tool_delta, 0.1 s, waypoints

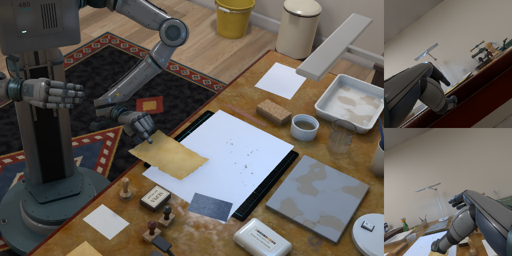R -266 837 1150, 90 28 33, 43 -51 -74, 93, tips 15 -10 122, 21 103 119, 4 105 123, -13 105 119, -28 101 98. L -70 1094 1235, 60 53 -59, -39 85 36, 12, tips 15 -25 122, 15 -70 123, 7 -36 87, -9 -32 78, -18 -32 70. Camera 1104, 4 64 77, 100 -7 0

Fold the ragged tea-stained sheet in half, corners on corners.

R500500500 L500498499500500500495t499496500i500506499m500500500r500500500l500500501
